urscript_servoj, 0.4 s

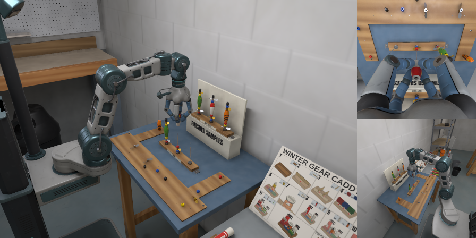R joints 60 -56 13 79 1 88 -51, 522 -176 213, 0 0 -100, 70 71 0, 16, tips 0 -18 157, 18 0 157, 0 17 158, -18 0 157. Torso joints 549. Base. Camera -91 -1057 784, 50 72 -47, 82 -57 1
servoj([1.0543, -0.9751, 0.2274, 1.3782, 0.0192, 1.5356, -0.8946])
rq_move(229)
set_thumb([0.000, -0.018, 0.157])
set_index([0.018, 0.000, 0.157])
set_middle([0.000, 0.017, 0.158])
set_ring([-0.018, 0.000, 0.157])
set_torso([0.549])
set_base([0.000, 0.000, 0.0000])

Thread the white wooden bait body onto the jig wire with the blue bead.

servoj([1.0757, -1.0024, 0.2326, 1.4547, 0.0145, 1.4529, -0.8846])
rq_move(252)
set_thumb([0.000, -0.011, 0.154])
set_index([0.006, 0.000, 0.151])
set_middle([0.000, 0.005, 0.151])
set_ring([-0.007, 0.000, 0.151])
set_base([0.000, 0.000, 0.0001])
